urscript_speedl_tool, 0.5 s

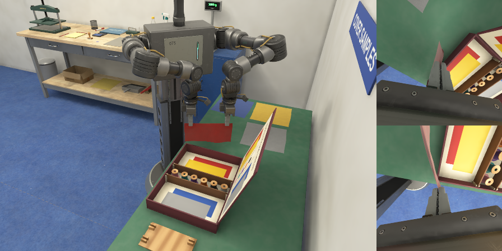R 15 750 1143, 0 100 0, 2 0 -100, 2. L 203 750 1145, 0 100 0, 2 0 -100, 2. Base. Camera 1752, 0 56 83, 100 0 0

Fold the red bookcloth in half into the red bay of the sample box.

speedl(in_tool([0.002, 0.000, 0.001, 0.00, 0.00, 0.00]), a=5) # right
rq_move(252) # right
speedl(in_tool([0.001, -0.001, 0.000, 0.00, 0.00, 0.00]), a=5) # left
rq_move(255) # left
set_base([0.000, 0.000, -0.271])
